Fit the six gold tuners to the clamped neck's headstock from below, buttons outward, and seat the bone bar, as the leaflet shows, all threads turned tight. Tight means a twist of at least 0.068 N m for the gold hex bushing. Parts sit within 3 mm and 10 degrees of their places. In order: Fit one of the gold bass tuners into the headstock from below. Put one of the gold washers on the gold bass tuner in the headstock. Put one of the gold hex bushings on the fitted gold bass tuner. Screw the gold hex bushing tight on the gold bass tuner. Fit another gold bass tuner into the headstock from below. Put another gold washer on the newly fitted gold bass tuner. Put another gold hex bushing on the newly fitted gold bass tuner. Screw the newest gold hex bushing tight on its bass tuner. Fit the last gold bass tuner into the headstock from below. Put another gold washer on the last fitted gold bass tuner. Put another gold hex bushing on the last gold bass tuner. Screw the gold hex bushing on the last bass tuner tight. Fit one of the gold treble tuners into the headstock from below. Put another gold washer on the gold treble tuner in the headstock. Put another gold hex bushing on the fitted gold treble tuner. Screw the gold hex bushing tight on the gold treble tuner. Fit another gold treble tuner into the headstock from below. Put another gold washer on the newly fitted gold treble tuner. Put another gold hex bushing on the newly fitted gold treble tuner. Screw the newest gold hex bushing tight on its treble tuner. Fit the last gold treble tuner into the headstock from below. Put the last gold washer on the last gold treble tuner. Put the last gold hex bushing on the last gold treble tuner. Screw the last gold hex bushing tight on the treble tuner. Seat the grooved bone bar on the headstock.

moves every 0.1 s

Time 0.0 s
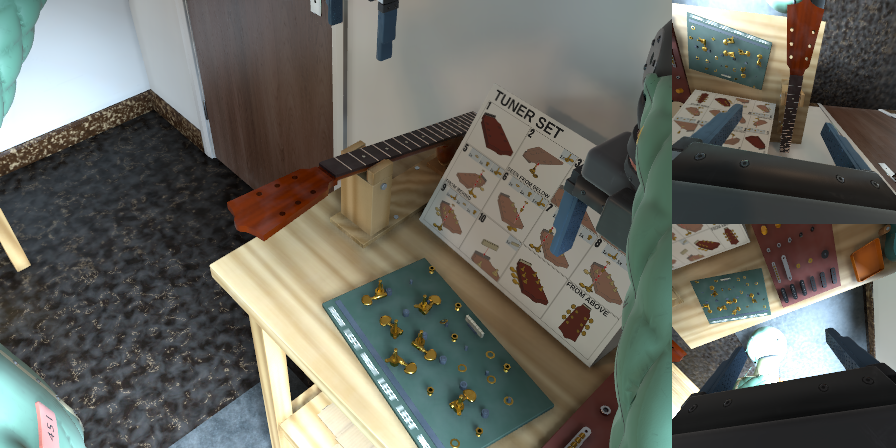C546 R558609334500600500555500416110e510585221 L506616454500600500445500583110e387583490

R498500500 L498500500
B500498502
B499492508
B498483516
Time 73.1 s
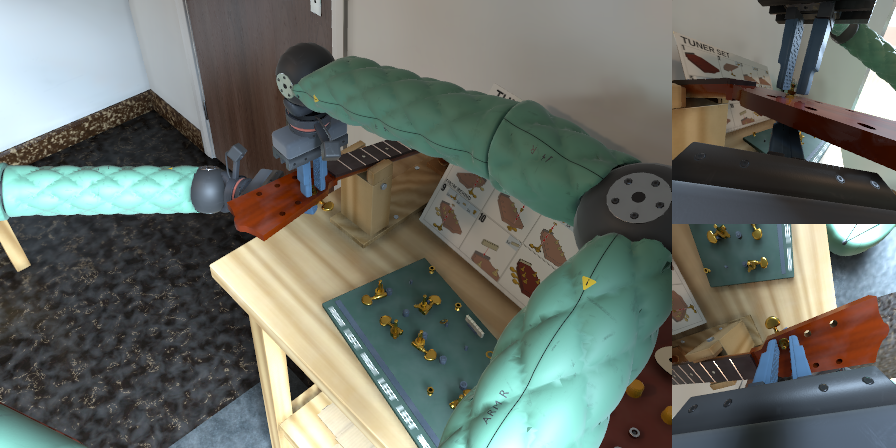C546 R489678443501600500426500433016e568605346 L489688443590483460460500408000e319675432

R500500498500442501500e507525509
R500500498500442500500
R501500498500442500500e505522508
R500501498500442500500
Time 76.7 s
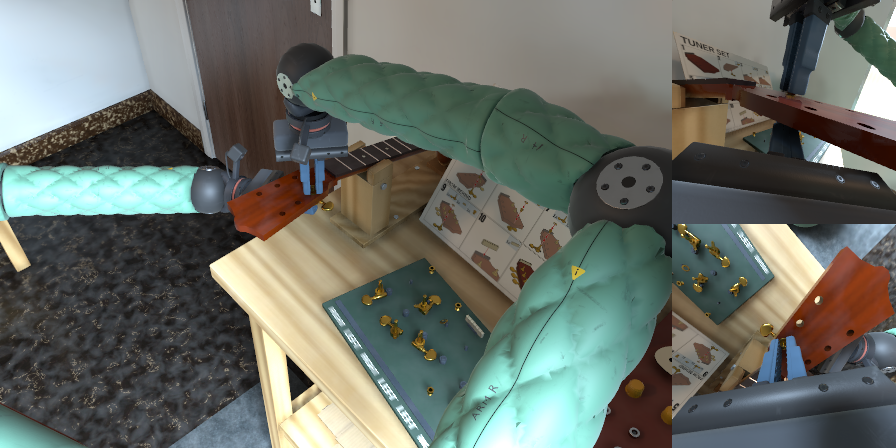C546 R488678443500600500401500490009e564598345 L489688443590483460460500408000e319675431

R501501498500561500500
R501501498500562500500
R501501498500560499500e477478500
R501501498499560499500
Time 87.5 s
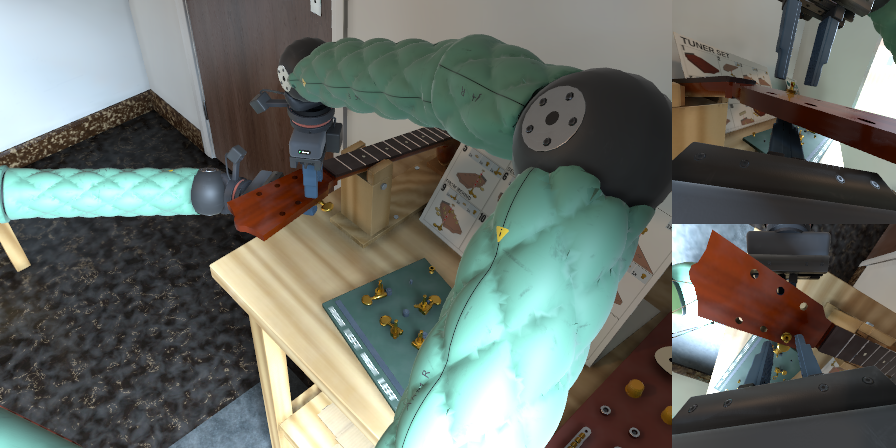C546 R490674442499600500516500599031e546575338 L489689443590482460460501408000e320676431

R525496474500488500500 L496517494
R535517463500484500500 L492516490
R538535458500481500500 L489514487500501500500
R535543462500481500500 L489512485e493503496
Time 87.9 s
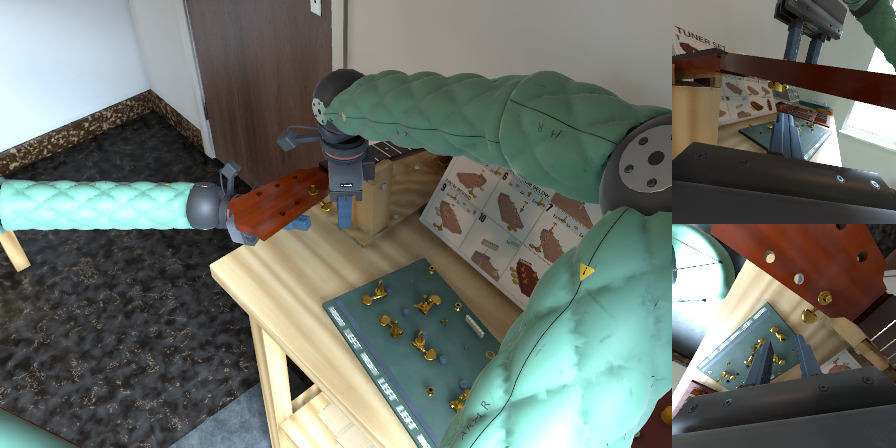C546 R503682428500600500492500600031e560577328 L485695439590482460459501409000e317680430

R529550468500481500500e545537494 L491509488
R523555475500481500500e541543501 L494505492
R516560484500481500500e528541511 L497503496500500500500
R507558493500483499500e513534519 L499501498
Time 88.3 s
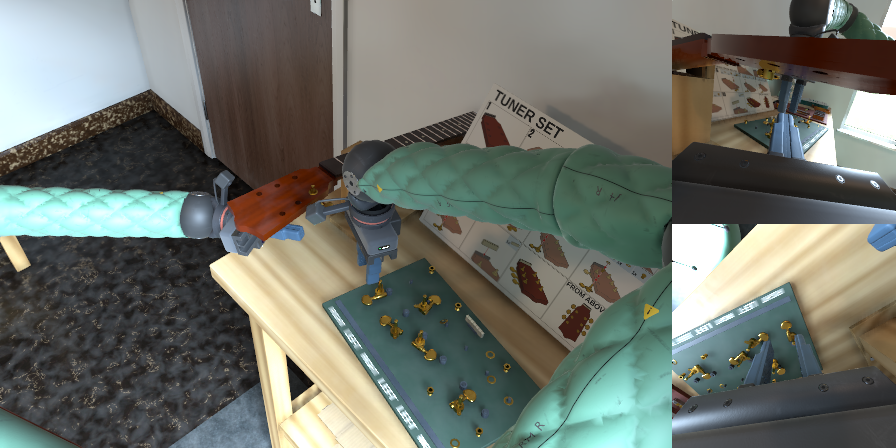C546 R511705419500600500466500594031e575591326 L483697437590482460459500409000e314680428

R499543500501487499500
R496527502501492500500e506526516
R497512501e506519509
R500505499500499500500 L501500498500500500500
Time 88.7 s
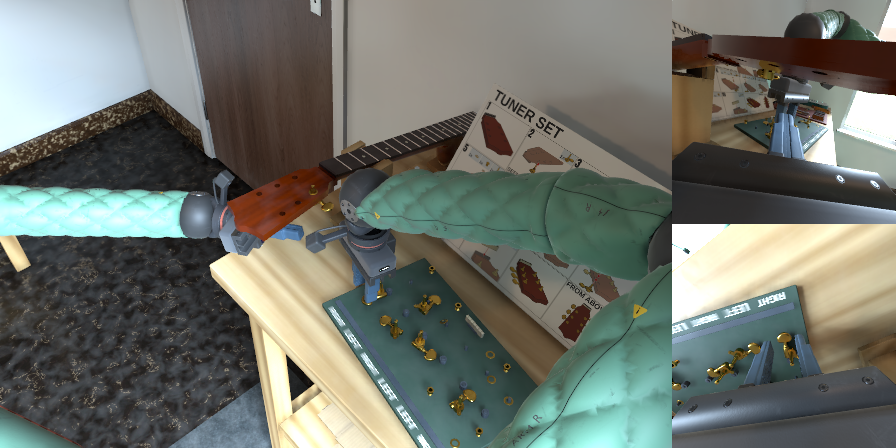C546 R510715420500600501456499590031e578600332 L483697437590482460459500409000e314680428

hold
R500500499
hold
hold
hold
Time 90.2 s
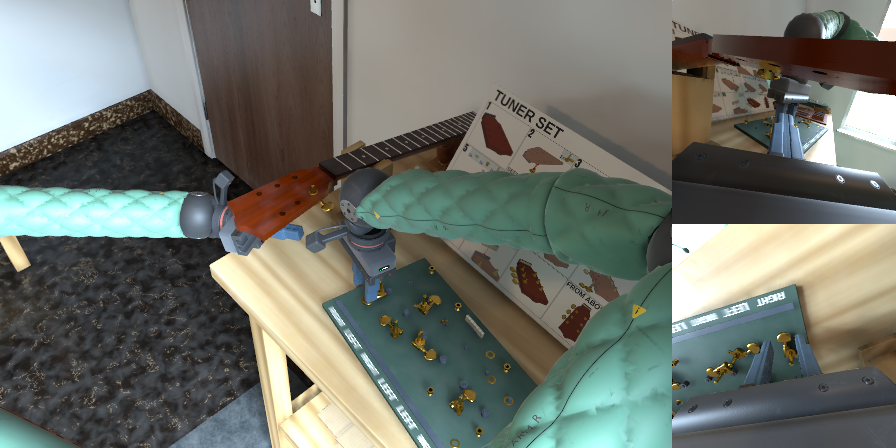C546 R510715420500600500456500590031e578600332 L483697437590482460459500409000e314680428

R500510499500502500500
R500516499500503500500
R500518499e506519508
R500515499500502500500e510524507
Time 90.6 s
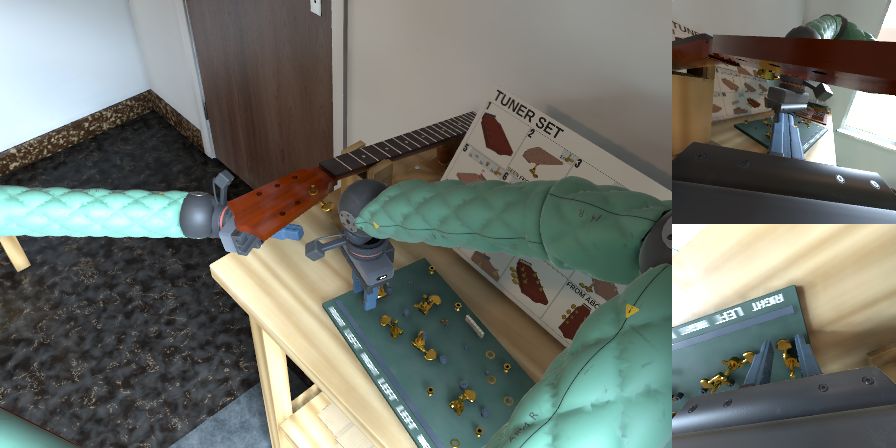C546 R510722420500600500459500591031e578604334 L483697437590482460459500409000e314680428

R501509498e510521504
R501504499
hold
hold
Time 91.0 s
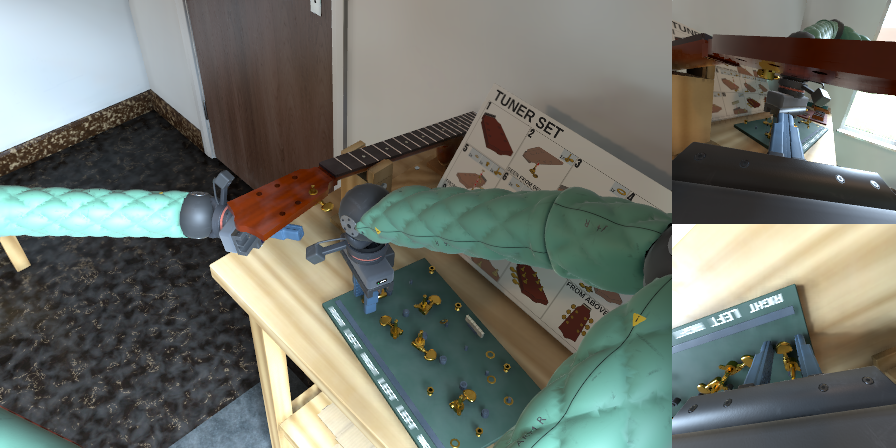C546 R510723420500600500460500592031e581608335 L483697437590482460459500409000e314680428

hold
R500500498501500500469
hold
hold
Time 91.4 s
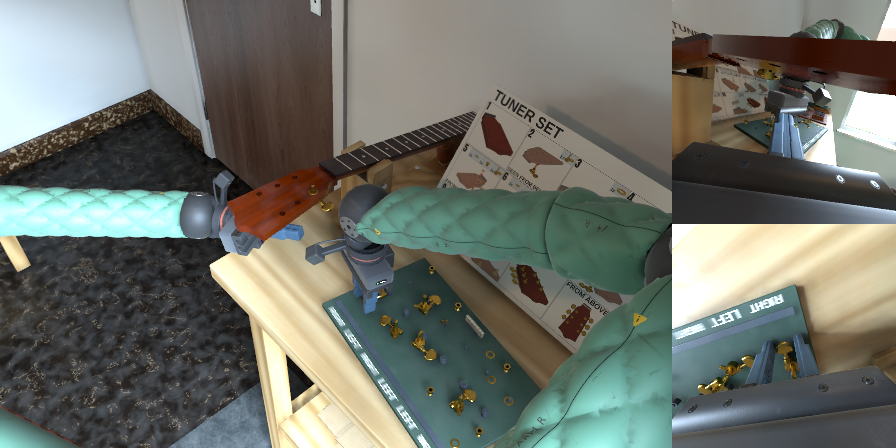C546 R510723420500600501460500592028e581608335 L483697437590482460459500409000e314680428

hold
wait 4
R501497499
R500491499500497501500
R498483499500486501500
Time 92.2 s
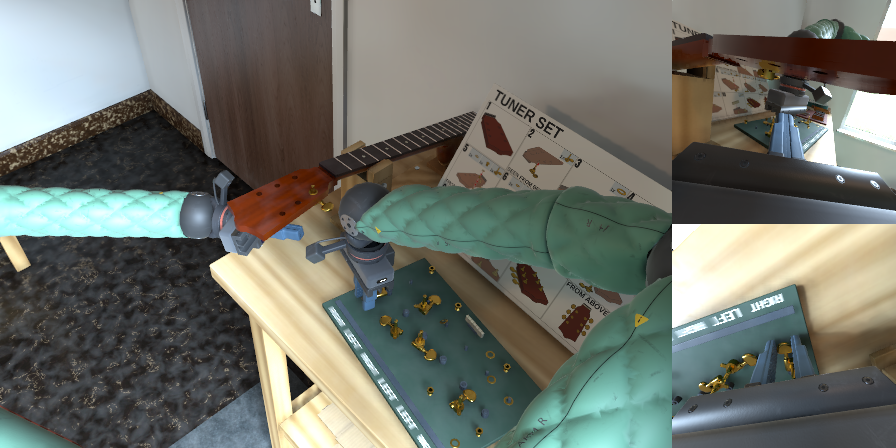C546 R510722420500600501459499591021e581608334 L483697437590482460459500409000e314680428

R495476498500472500500
R490472498500459500500
R486471499500451500500e502505501
R483472500500448500500e500505504
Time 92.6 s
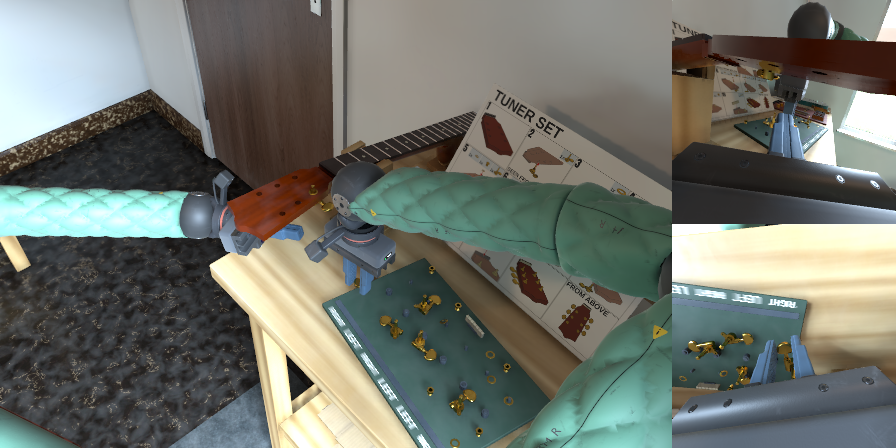C546 R506711420500600500418500557021e583608332 L483697437590482460459500409000e314680428

R482473501500447500500e498506507
R481475504500447500500e497509510
R480476507500447500500e495510512 L501501499
R480478511500447500500e493512516
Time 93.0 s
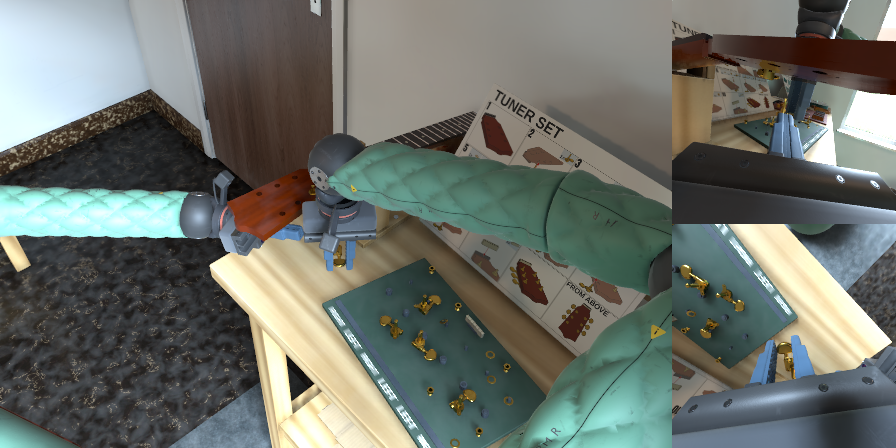C546 R498700422500600500401500484021e582610335 L483697437590482460459500409000e314680428

R481481514500450501500e491512518
R483486516500463501500
R485491516500478500500
R489495513501491500500
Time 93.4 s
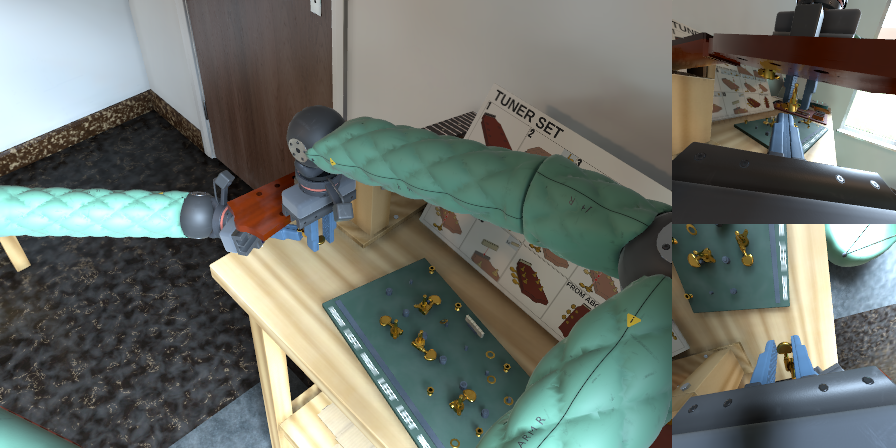C546 R491693429500600499423499436021e578613341 L483697437590482460459500409000e314680428

R493498509501497500500
R497499504
hold
hold
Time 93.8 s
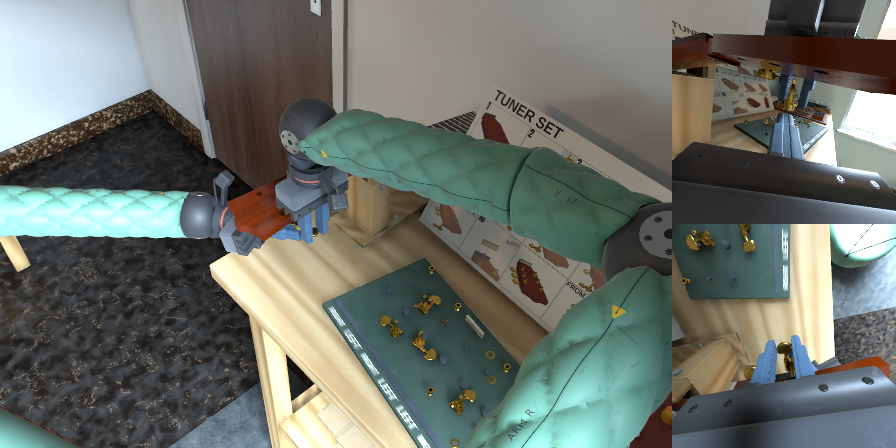C546 R489693432500600500425500434021e576613343 L483697437590482460459500409000e314680428

hold
R501498499 L500497499
R501496499 L500493499
R501492499 L500490498
R501490499500499500500 L501488498
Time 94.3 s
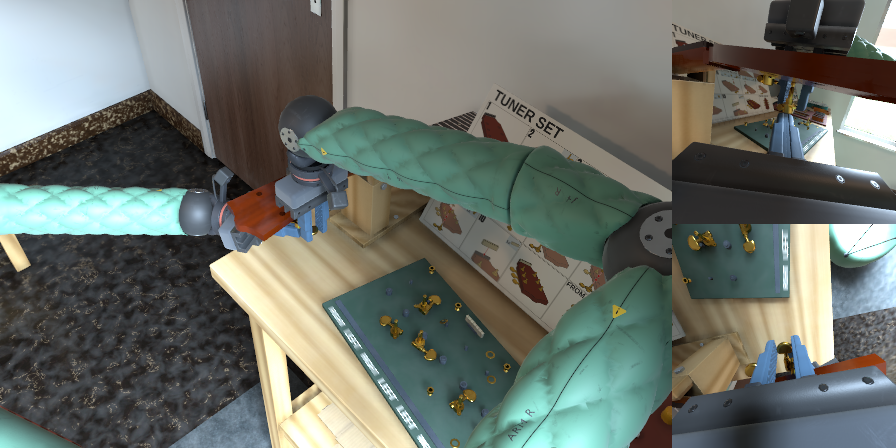C546 R489692432500600500425500434021e576613343 L483695437590482460459500409000e314679428

R502489500500494500500 L501487498
R502491501500488500500 L500488499
R502492502500488500500 L500491499
R502494501500491500500 L500492499
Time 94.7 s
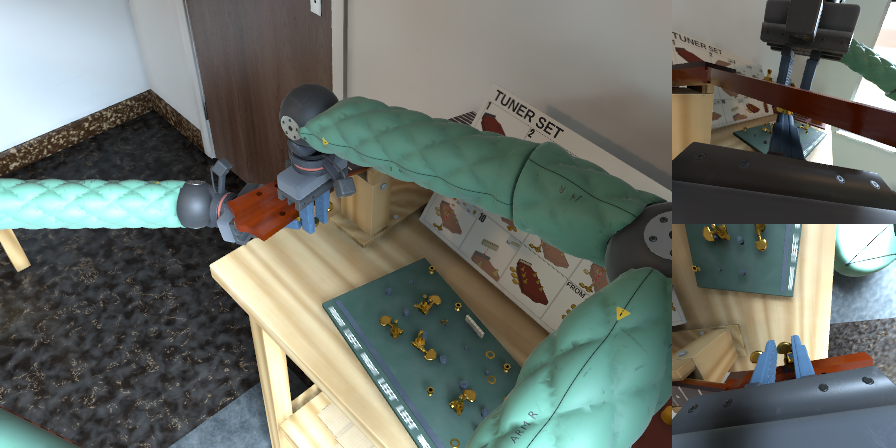C546 R490687433500600500434500425021e576613343 L483690437590482460459500409000e313678428

R501497500500495500500 L501495498
R501499499
hold
L500500499
L500499499
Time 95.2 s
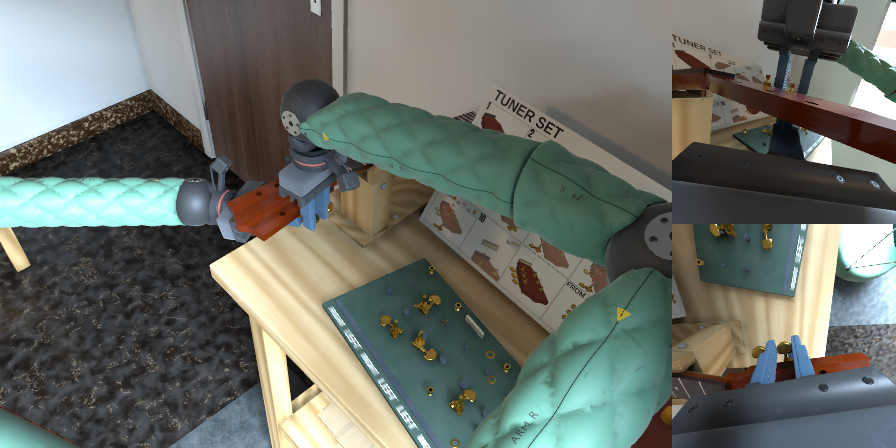C546 R490686433500600499438499422021e576613343 L483688437590482460459500409000e313677428

R501499498 L500498499
R501498498 L501496499
R501497498 L501495499
R501498498 L500495498
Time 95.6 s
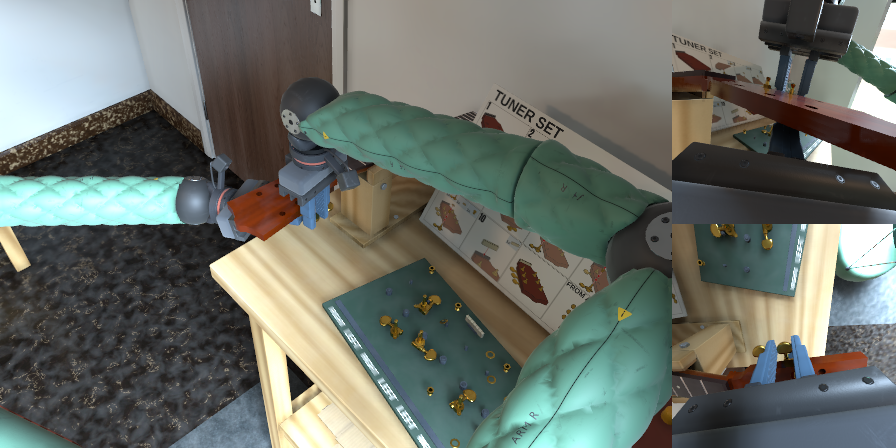C546 R490685433500600500438500422021e576612342 L483688437590482460459500409000e313677428

R500499499 L500495498
R500500499
hold
hold
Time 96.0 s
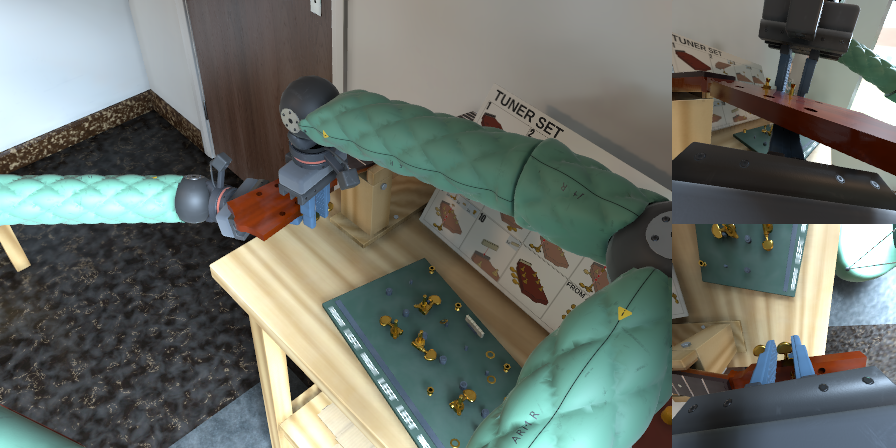C546 R490685433500600500438500422021e576612342 L483688437590483460459500409000e313676428

hold
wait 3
R500500499500500501510
R500500499500500501504 L501497498
L501498498
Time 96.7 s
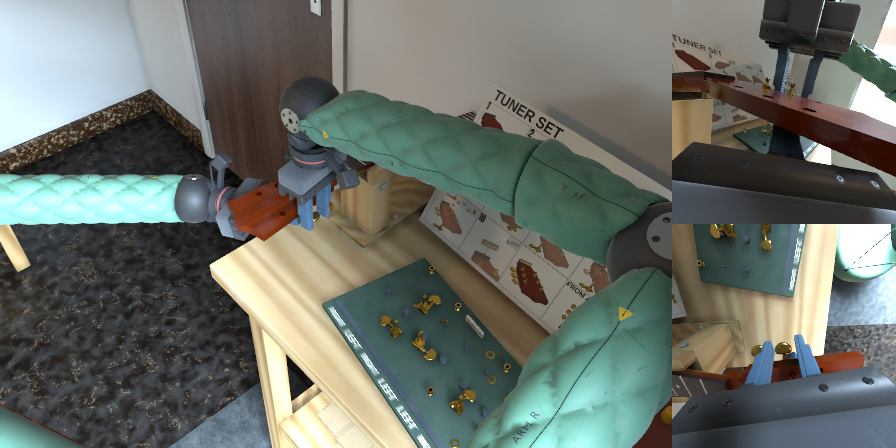C546 R489685433500600499438499422030e576612342 L483688437590483460459500409000e313676428

hold
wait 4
L501497499
R500501499
R500495498
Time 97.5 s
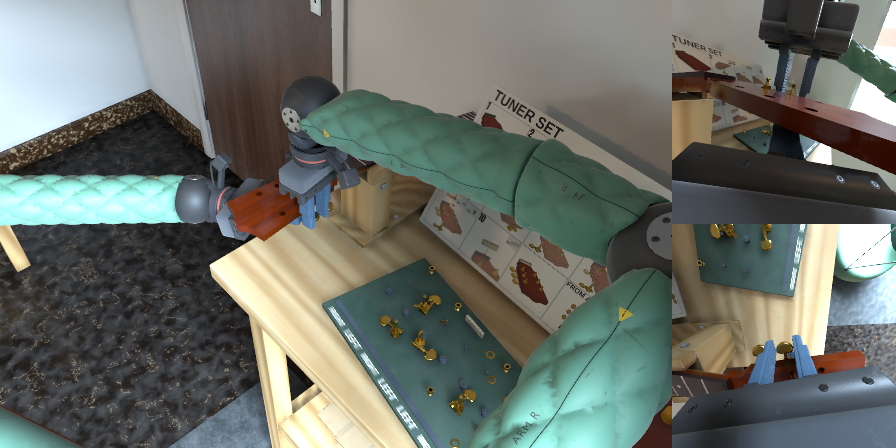C546 R490685433499600499438499422025e576612342 L483688437590483460459500409000e313676428

R500486499e496493500
R507481495501497500500 L500496498
R519486488501493499500
R534500480501487500500
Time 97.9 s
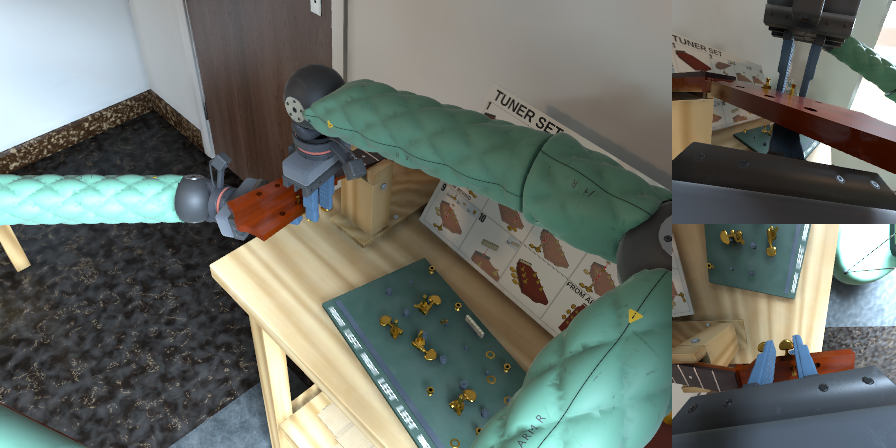C546 R493679431500600500441500419025e578610339 L483688437590483460459500409000e313676428

R545514475500482500500
R551524472500479500500e537525469 L501497498
R552529470500478500500e536525466
R552529470500478500500e535526464
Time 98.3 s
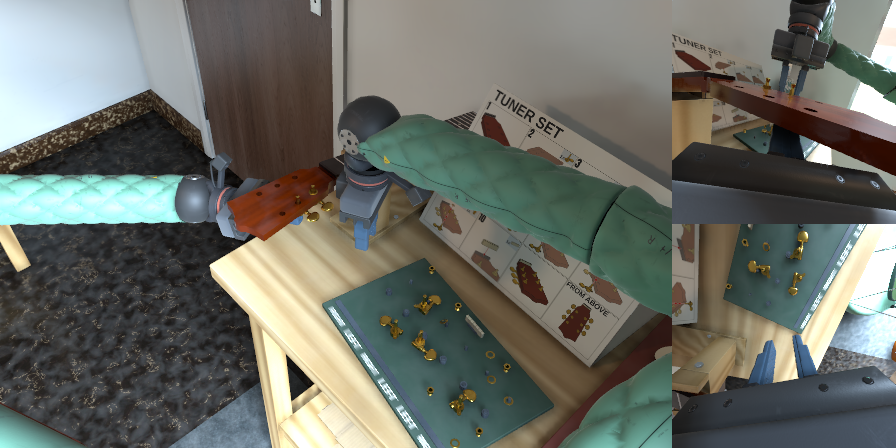C546 R512687421500600500466500406025e593618324 L483688437590483460459500409000e313676428

R552530470500478500500e533528463
R551530471500478500500e530528462
R551531471500478500500e527528462
R550531472500479500500e524527462
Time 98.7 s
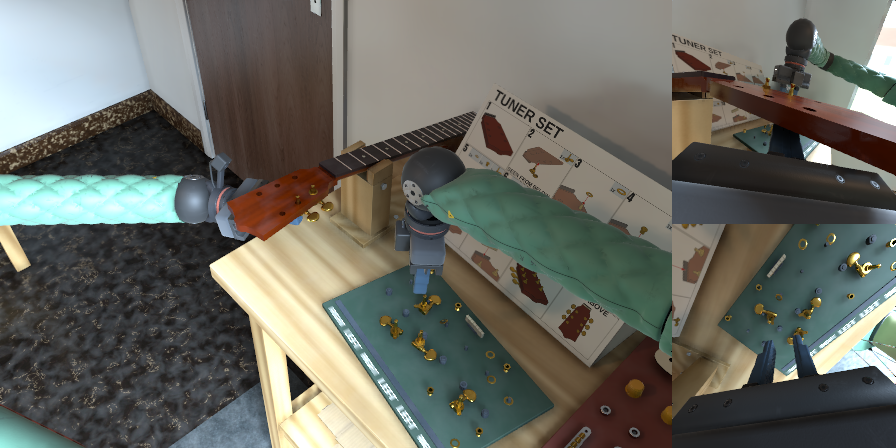C546 R534700409500600500498500400025e607629307 L483688437590483460459500409000e313676428

R550532472500479500500e522526461
R549533472500478500500e520526461
R545532474500479499500e516524466
R539529478500482499500e512519471
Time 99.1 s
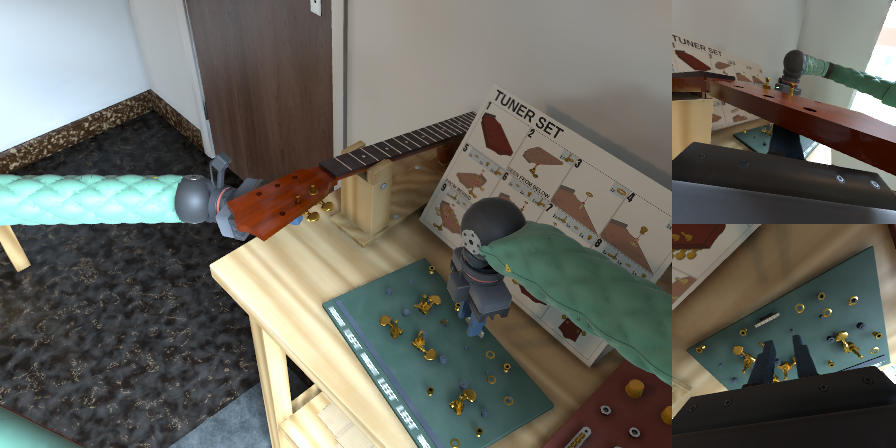C546 R554713398500600500528500404025e615639289 L483688437590483460459500409000e313676428

R525523485500488500500
R513514492500493500500
L500497499
hold
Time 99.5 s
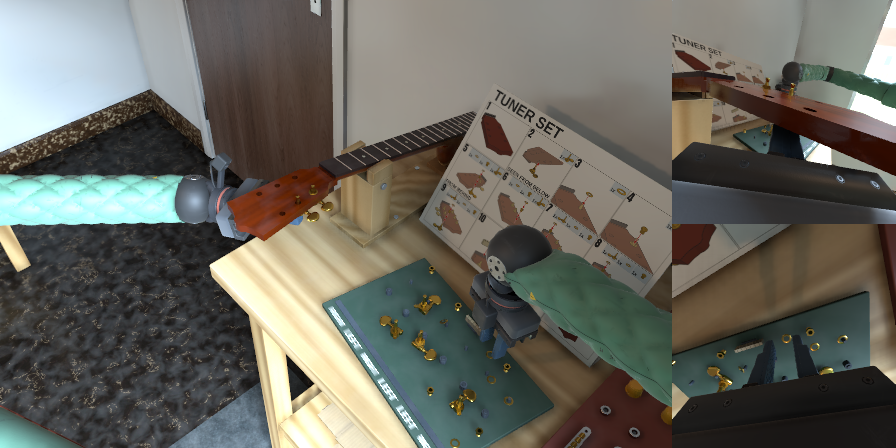C546 R561719394500600500540500408025e618643283 L483688437590483460459500409000e313676428

hold
hold
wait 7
R499501499500500500492
R499503498
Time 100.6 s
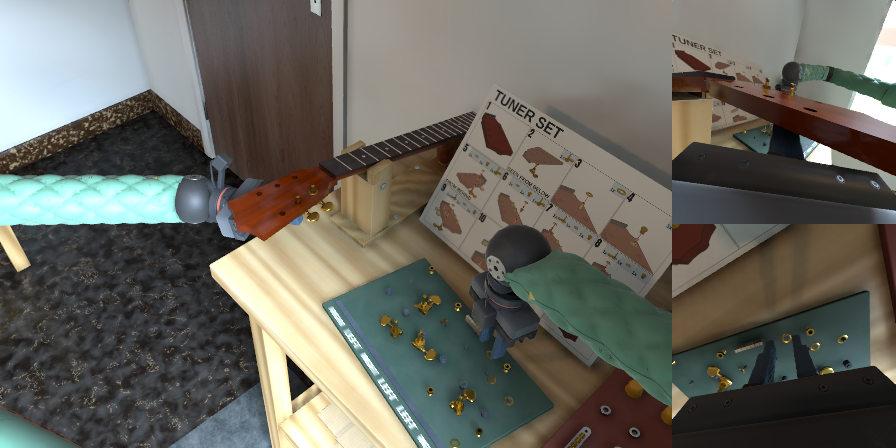C546 R561719394500600500540500408017e618643283 L483688437590483460459500409000e313676428

R499506498
R499508499
R499509499
R500508499
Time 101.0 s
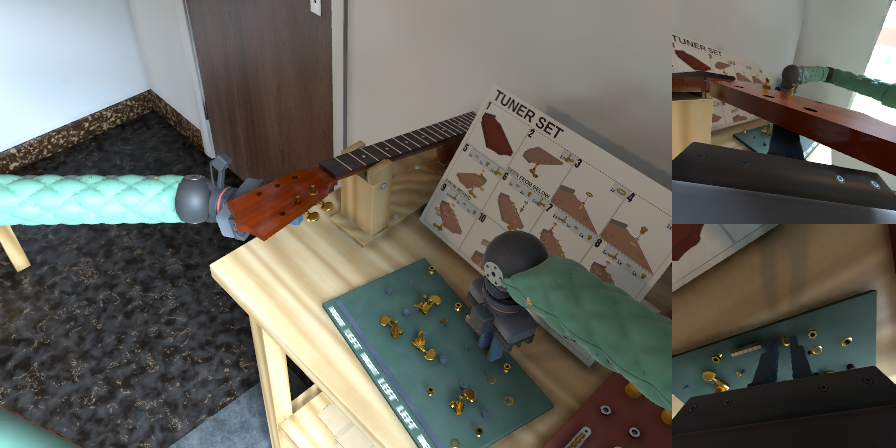C546 R560722394500600500539500408017e618644284 L483688437590483460459500409000e313676428

R500505499
R500503499
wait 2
R500502499
hold
R500503498
hold
R501503497
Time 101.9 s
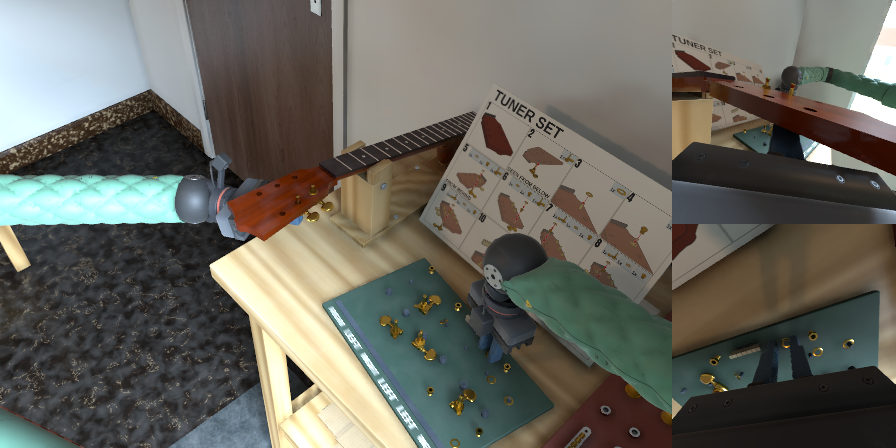C546 R561723394500600500539500408017e618644284 L483688437590483460459500409000e313676428

hold
R501504496
hold
R501504496
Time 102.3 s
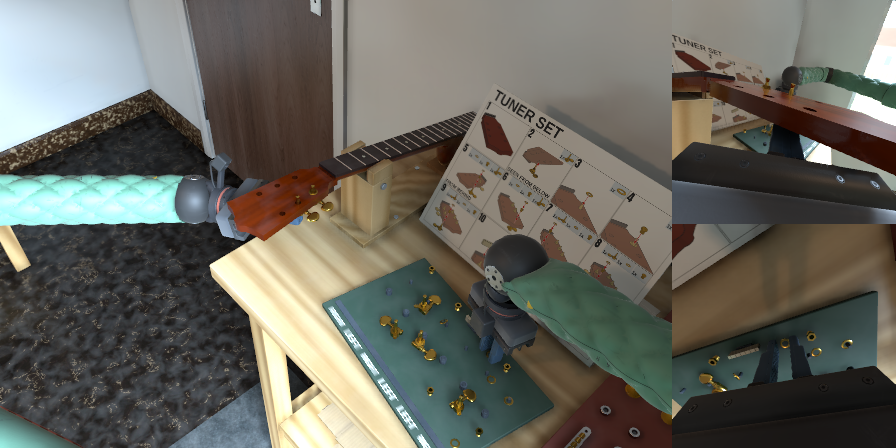C546 R561723393500600500539500408017e618645283 L483688437590483460459500409000e313676428

R501505496
hold
hold
R500504497
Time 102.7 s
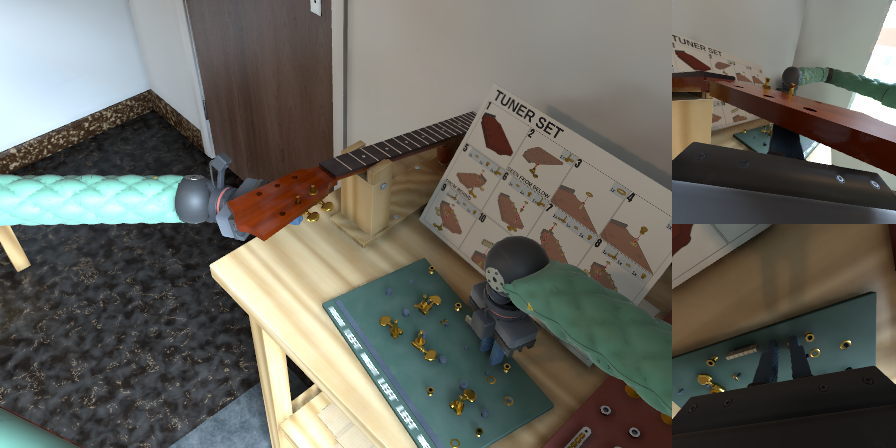C546 R561724393500600500540500408017e618645283 L483688437590483460459500409000e313676428

hold
hold
hold
hold
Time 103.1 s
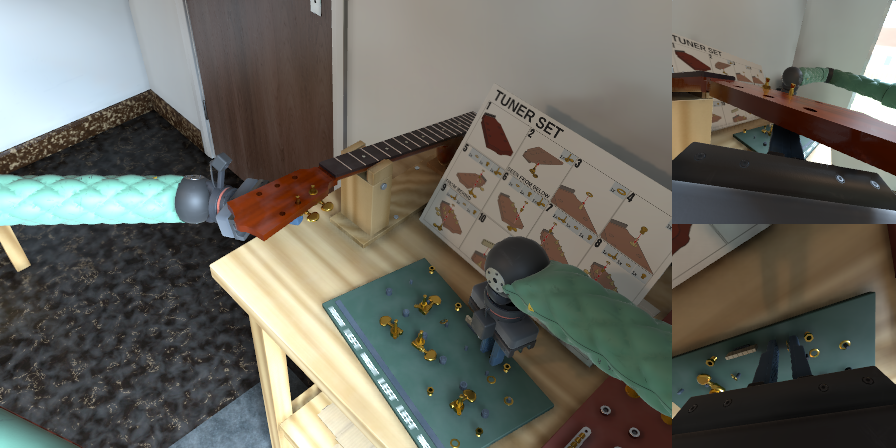C546 R561724393500600500539500408017e618645282 L483688437590483460459500409000e313676428

R500501498
R500499498
R500498499
L500496499
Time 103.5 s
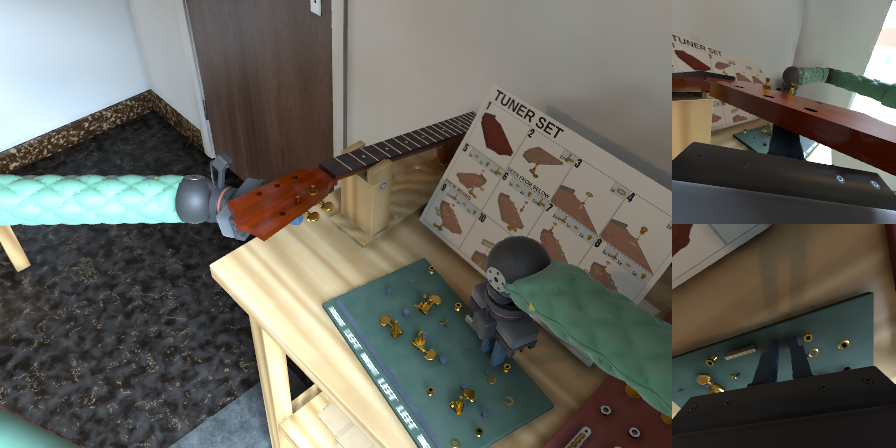C546 R561723393500600500539500408017e618645282 L483688437590483460459500409000e313676428

hold
hold
R499500499500500500483
L500497498
hold
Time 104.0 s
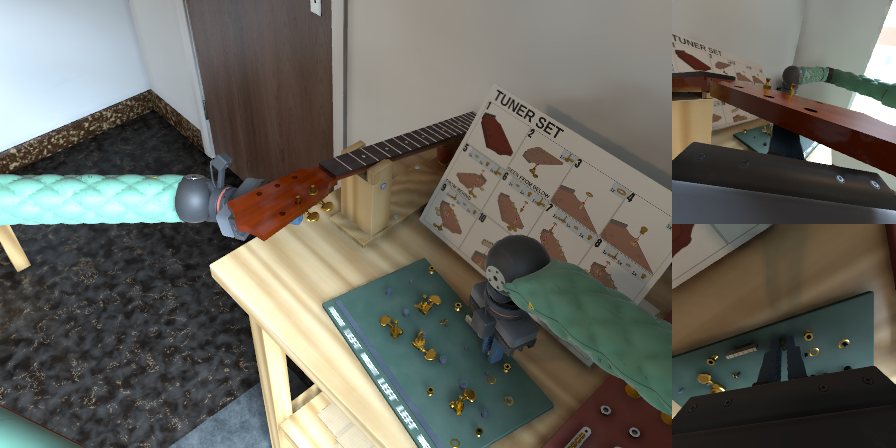C546 R561723393500600500539500408001e618645282 L483688437590483460459500409000e313676428

hold
hold
R500501499
hold
hold
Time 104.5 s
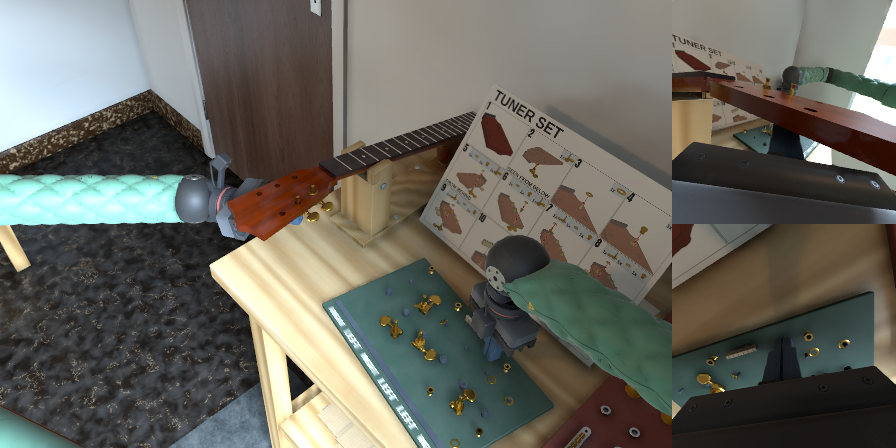C546 R561723393500600500539500408001e618645282 L483688437590483460459500409000e313676428

hold
R500497499
R497492498
R482486497499499499500
R463482495498497498500e492485523
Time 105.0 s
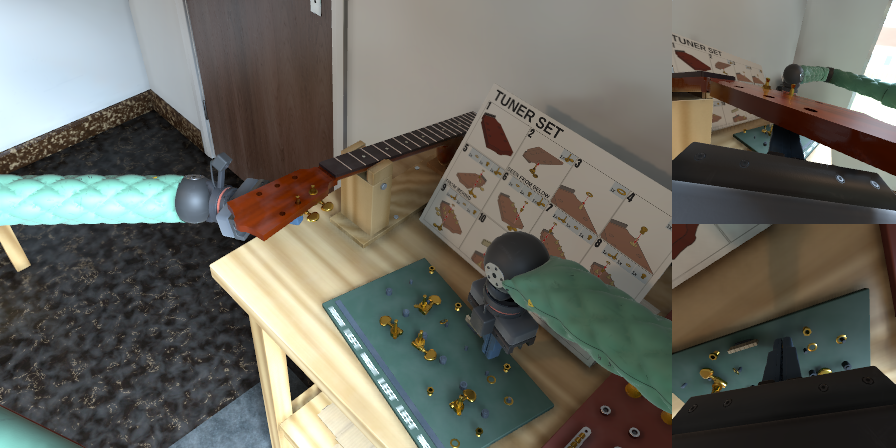C546 R559720392500600499540499408001e618643283 L483688437590483460459500409000e313676428

R445486494497496498500e488483535
R435493492496496498500e484486545
R432499491496496498500e482490549
R433503491496496499500e479492551
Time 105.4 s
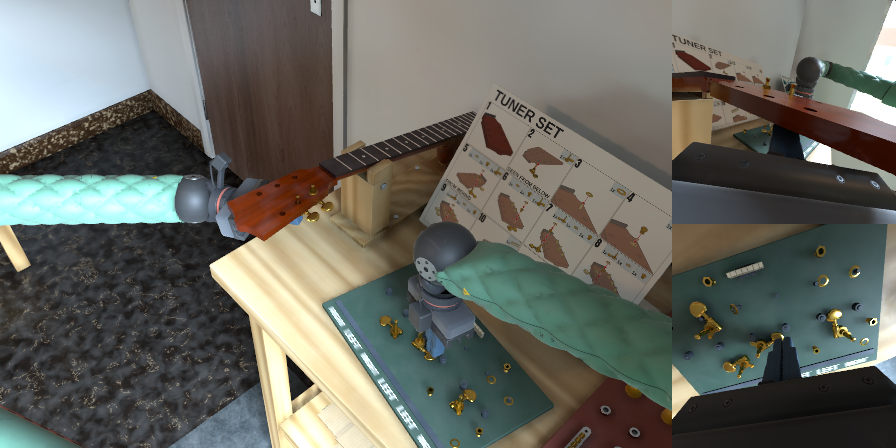C546 R534716390504600494545493411001e612637299 L483688437590483460459500409000e313676428

R446510492497497499500
R463515494497498499500
R482514496
R495509498
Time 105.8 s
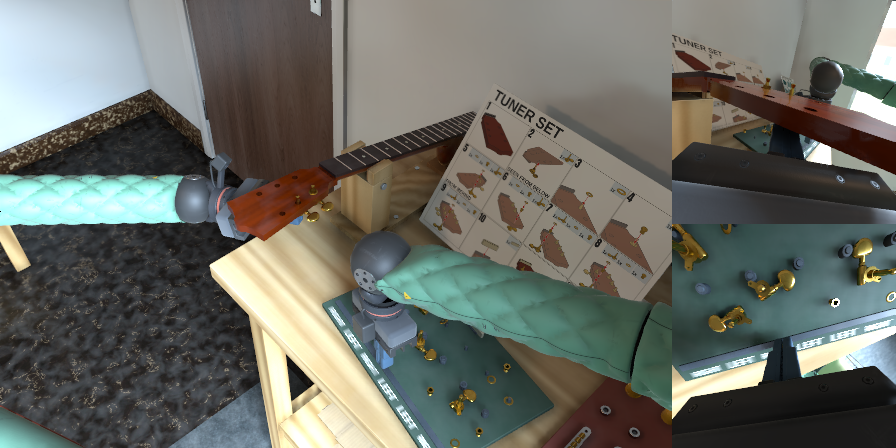C546 R517721388506599490548489413001e606636313 L483688437590483460459500409000e313676428

hold
L501496498
hold
hold
hold
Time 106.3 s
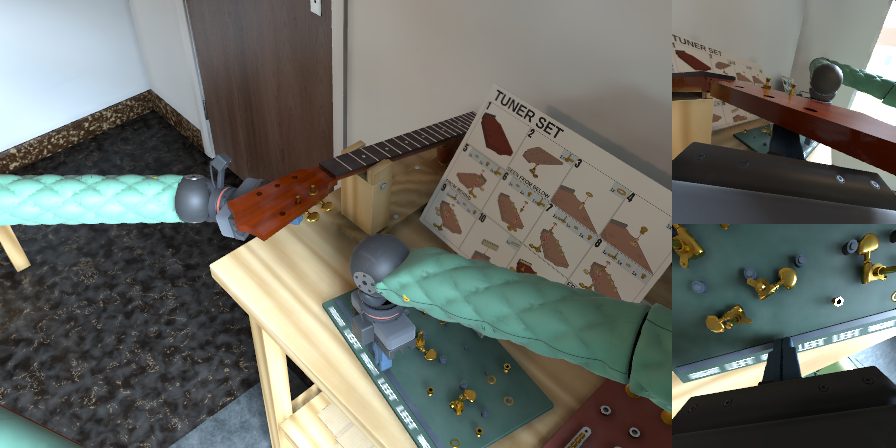C546 R517722388505599490548489413001e606637313 L483688437590483460459500409000e313676428

L501497498
R501501498
hold
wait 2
R501500498500500500533
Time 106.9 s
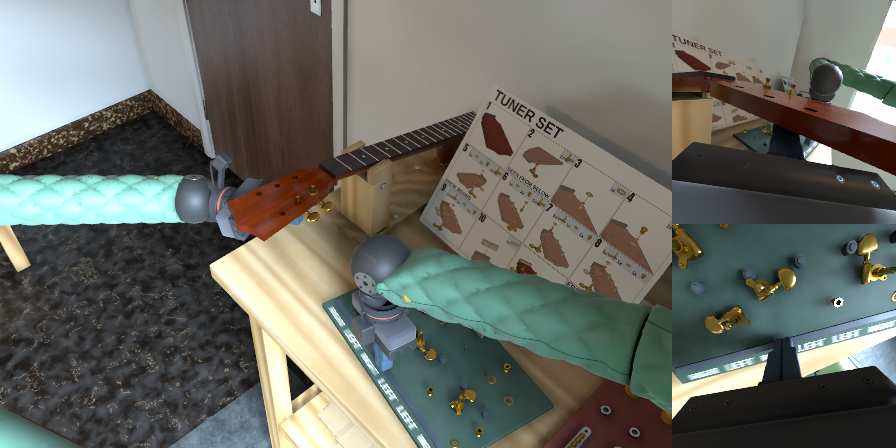C546 R517722388505599490548489413001e606637313 L483688437590483460459500409000e313676428

hold
hold
R500500499
hold
hold
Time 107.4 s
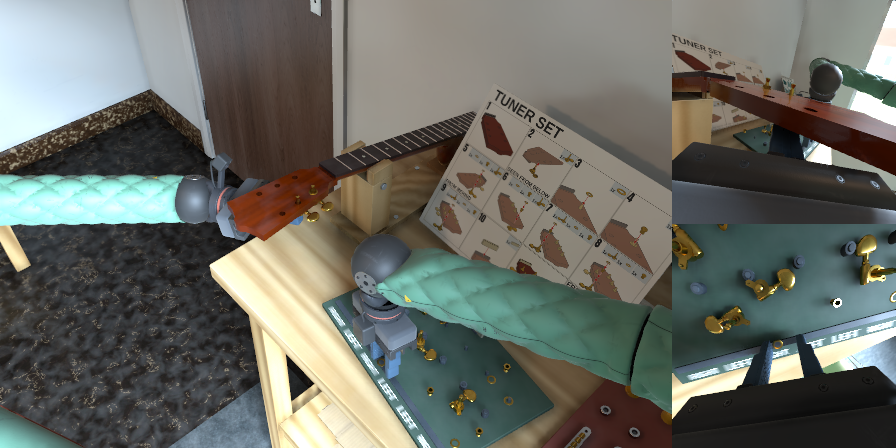C546 R517722388505599490548489413034e606637313 L483688437590483460459500409000e313676428

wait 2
R500500499501502500500
R500499499502507500500
R500499499502518499500
R499499500503532499500e499496500
